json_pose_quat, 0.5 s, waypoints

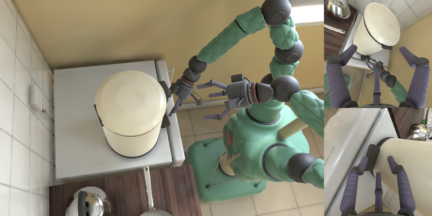R 490 -172 101, 50 50 -71, 8 79 61, 54. L 436 -59 443, 79 -22 -58, 43 -48 77, 102. Camera 698 272 1236, -14 -37 -92, -98 17 8
{"right": {"position": [0.490, -0.172, 0.101], "rotation": [0.232, 0.123, 0.916, 0.304], "gripper": 0.054}, "left": {"position": [0.436, -0.059, 0.443], "rotation": [0.312, 0.790, 0.404, 0.339], "gripper": 0.102}}

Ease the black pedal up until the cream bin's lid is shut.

{"right": {"position": [0.448, -0.183, 0.152], "gripper": 0.102}, "left": {"position": [0.436, -0.059, 0.442]}}
